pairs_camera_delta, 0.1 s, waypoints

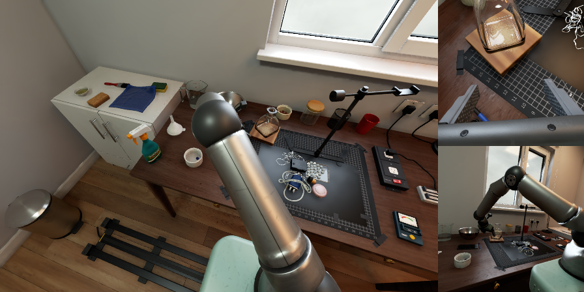R 120 -83 877, 58 28 76, 38 74 -56, 90. Camera 754, 0 -61 -79

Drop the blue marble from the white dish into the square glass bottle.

position x=-70 y=+30 z=-11 rotation rx=-2.6 ry=-5.8 rz=+10.0 grip=-15
